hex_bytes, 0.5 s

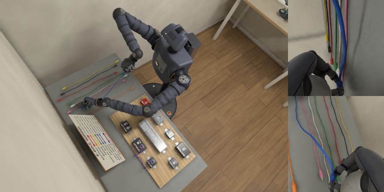R 30 1256 818, 24 97 -4, -96 24 15, 0, tips 14 39 123, 17 60 127, 6 45 63, -10 42 56, -20 38 54. L -300 1419 568, -68 57 -46, 57 2 -82, 0, tips 14 -36 124, 16 -57 126, 7 -45 63, -10 -42 56, -20 -38 54. Base. Camera 1448, 11 89 44, 99 -12 0

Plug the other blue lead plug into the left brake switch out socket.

BEA7FE5F883B8AE62BFE98008008008008008008008008008008008008008008004C7A4040877EA21590FFF800800800800800800800800800800800800800800800800800800
